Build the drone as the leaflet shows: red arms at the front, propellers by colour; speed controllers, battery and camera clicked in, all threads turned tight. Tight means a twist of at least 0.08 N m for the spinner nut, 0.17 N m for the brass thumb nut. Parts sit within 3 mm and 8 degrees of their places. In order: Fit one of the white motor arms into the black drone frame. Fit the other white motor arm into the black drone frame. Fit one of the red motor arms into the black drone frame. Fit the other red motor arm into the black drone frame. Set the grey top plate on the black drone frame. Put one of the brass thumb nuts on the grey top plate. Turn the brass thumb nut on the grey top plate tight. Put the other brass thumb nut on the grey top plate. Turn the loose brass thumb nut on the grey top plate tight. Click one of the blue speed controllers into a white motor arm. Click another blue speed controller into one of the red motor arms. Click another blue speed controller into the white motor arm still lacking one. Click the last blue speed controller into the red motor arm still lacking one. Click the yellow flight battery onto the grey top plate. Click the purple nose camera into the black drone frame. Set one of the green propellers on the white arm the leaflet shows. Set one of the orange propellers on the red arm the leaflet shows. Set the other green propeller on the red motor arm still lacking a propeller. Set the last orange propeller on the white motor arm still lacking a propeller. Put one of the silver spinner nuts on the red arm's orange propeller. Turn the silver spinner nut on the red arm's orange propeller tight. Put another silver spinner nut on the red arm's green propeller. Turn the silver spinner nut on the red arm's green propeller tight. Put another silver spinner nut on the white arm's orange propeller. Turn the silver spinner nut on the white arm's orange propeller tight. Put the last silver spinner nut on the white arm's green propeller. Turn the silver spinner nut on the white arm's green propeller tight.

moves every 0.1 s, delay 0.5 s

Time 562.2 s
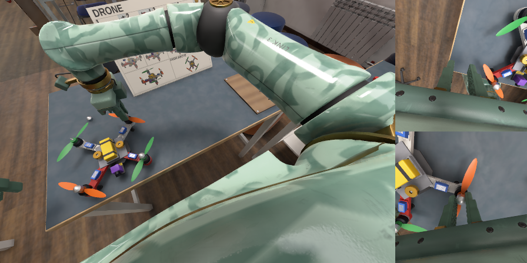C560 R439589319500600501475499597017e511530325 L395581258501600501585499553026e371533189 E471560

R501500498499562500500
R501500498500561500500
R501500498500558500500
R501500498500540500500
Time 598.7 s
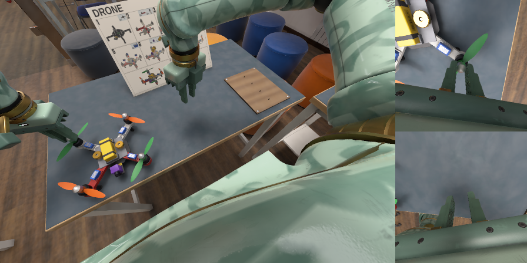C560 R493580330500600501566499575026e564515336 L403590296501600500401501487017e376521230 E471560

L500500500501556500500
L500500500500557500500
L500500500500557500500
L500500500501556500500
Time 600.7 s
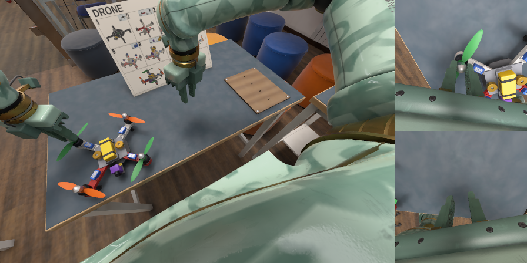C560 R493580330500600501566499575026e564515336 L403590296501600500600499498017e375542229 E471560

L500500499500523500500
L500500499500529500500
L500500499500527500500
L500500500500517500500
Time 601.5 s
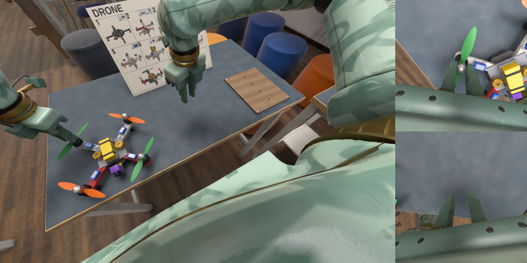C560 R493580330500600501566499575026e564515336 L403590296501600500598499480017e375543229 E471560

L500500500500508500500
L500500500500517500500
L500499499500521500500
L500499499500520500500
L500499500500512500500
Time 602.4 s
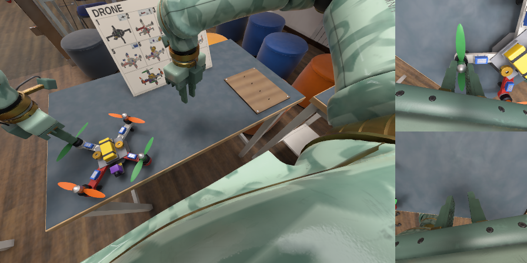C560 R493580330500600501566499575026e564515336 L403590296501600500586499449017e375545229 E471560

L500500499500521500500
L500500500500520500500
L500500500500512500500
L500499500500504500500
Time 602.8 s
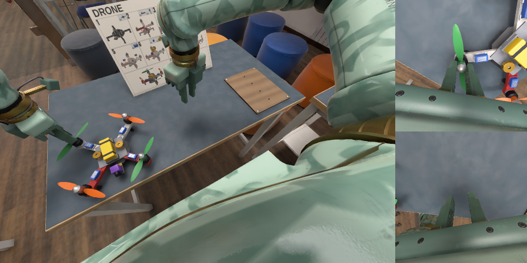C560 R493580330500600501566499575026e564515336 L403590296501600499581499442017e376546230 E471560

hold
hold
L500499500500509500500
L500499500500517500500
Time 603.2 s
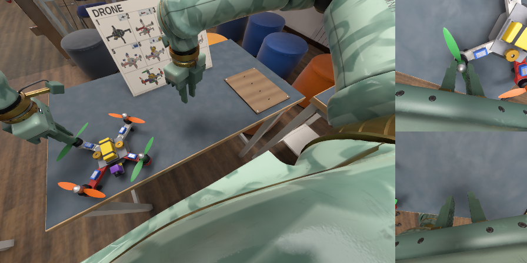C560 R493580330500600501566499575026e564515336 L403590296501600500562499422017e376548230 E471560

L500500500500520500500
L500500499500519500500e504514502
L500500499500513500500
hold
hold
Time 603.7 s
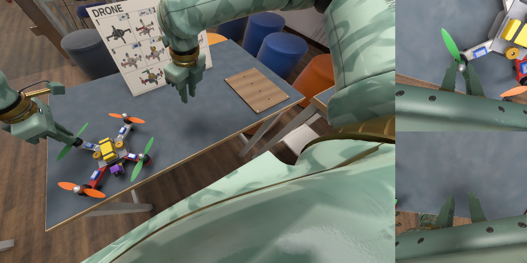C560 R493580330500600501566499575026e564515336 L403590296501600500558499418017e376548230 E471560

hold
hold
L501500500500500500510
L501500500500500500509
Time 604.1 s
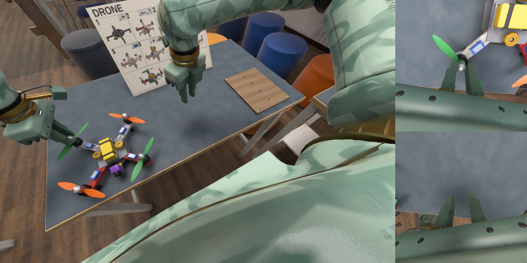C560 R493580330500600501566499575026e564515336 L403590296501600500536499407017e377552230 E471560

hold
L500499499
L500491499500498500500
L499476499500495500500
L496466495500485500534
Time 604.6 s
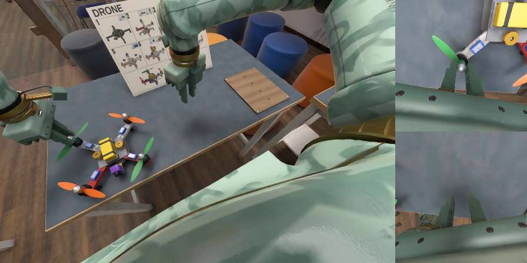C560 R493580330500600501566499575026e564515336 L403590296501600500535499406027e377553230 E471560

L489465490500468500500
L483471484500456500500
L478478480500452500500
L476484478500452500500
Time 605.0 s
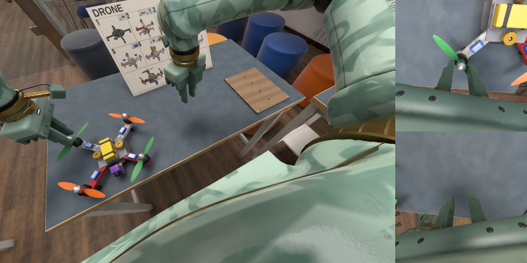C560 R493580330500600501566499575026e564515336 L404588296501600500537499407026e377552230 E471560

L475489478500452500500
L474492477500452500500
L473494476500452500500
L473496476500452500500
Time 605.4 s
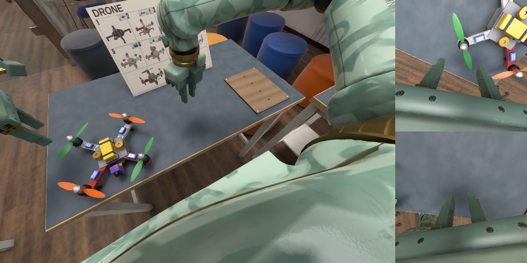C560 R493580330500600501566499575026e564515336 L398575291501600500576499435060e374539226 E471560

L473498476500452500500
L473500476500452500500
L473502476499452500500
L476508478499459500500
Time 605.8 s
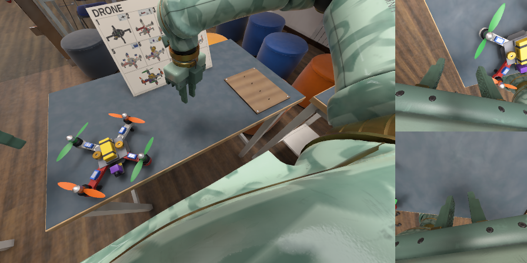C560 R493580330500600501566499575026e564515336 L387570282501600501600499500060e371532214 E471560

L481515483500469501500
L488515489500481501500
L495507495
hold
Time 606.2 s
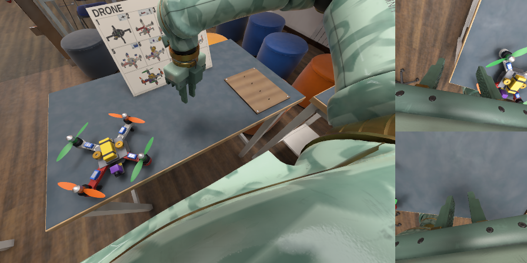C560 R493580330500600501566499575026e564515336 L375570272501600501576499565060e370529201 E471560

L501499500500500500500
hold
L500500500
hold
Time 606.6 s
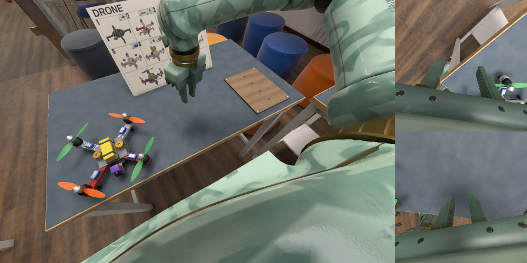C560 R493580330500600501566499575026e564515336 L368575266500600501544499590060e371531194 E471560

hold
hold
hold
hold
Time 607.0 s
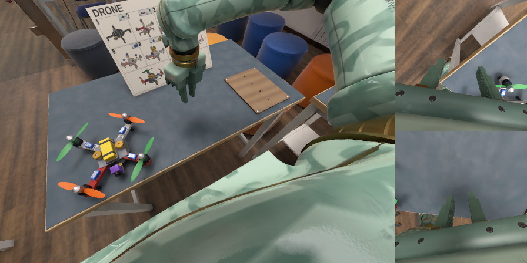C560 R493580330500600501566499575026e564515336 L368575265500600501544499590060e371531193 E471560

hold
hold
hold
hold
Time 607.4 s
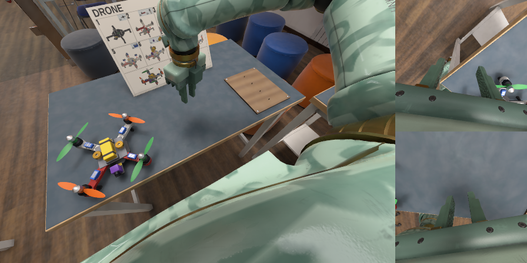C560 R493580330500600501566499575026e564515336 L368575266500600501544499590060e370531193 E471560

done
